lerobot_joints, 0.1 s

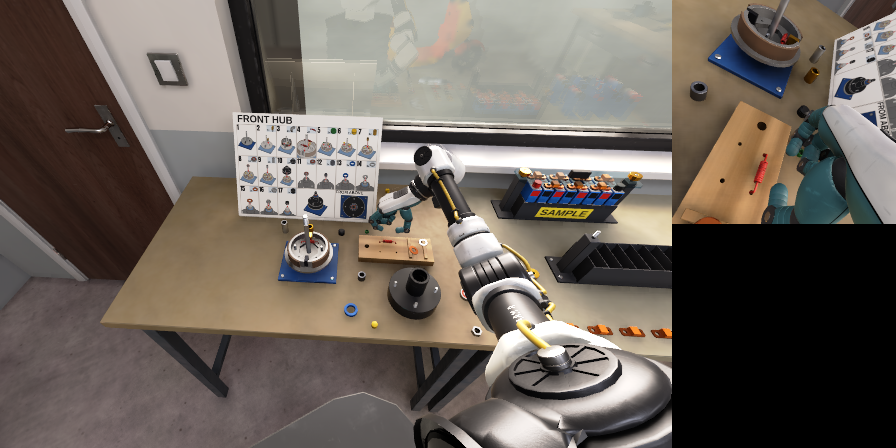R joints 32 38 67 70 -94 -61, 482 -418 46, -12 9 -99, 58 82 0, 18, tips 17 24 106, 17 70 107, 6 44 74, -10 40 66, -21 39 60. Torso joints 400. Base. Head -27 46. Camera 69 -42 653, 61 -31 -73, -45 -89 0
{"j1.pos": 31.6, "j2.pos": 38.3, "j3.pos": 67.3, "j4.pos": 70.3, "j5.pos": -93.8, "j6.pos": -60.7, "grip.pos": 19, "thumb_x.pos": 17.3, "thumb_y.pos": 23.9, "thumb_z.pos": 106.1, "index_x.pos": 17.0, "index_y.pos": 70.1, "index_z.pos": 107.4, "middle_x.pos": 6.3, "middle_y.pos": 43.7, "middle_z.pos": 74.1, "ring_x.pos": -9.7, "ring_y.pos": 40.3, "ring_z.pos": 66.0, "little_x.pos": -21.4, "little_y.pos": 38.9, "little_z.pos": 59.6, "t1.pos": 399.9, "forward.pos": 0.0, "left.pos": 0.0, "turn_left.pos": 0.0, "pan.pos": -27.0, "tilt.pos": 46.1}

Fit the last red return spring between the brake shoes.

{"j1.pos": 30.1, "j2.pos": 38.2, "j3.pos": 68.4, "j4.pos": 70.7, "j5.pos": -93.2, "j6.pos": -60.9, "grip.pos": 19, "thumb_x.pos": 17.4, "thumb_y.pos": 23.8, "thumb_z.pos": 106.0, "index_x.pos": 17.0, "index_y.pos": 70.1, "index_z.pos": 107.3, "middle_x.pos": 6.3, "middle_y.pos": 43.7, "middle_z.pos": 74.2, "ring_x.pos": -9.8, "ring_y.pos": 40.3, "ring_z.pos": 66.1, "little_x.pos": -21.5, "little_y.pos": 39.4, "little_z.pos": 59.3, "t1.pos": 399.9, "forward.pos": 0.0, "left.pos": 0.1, "turn_left.pos": 0.0, "pan.pos": -27.0, "tilt.pos": 46.1}
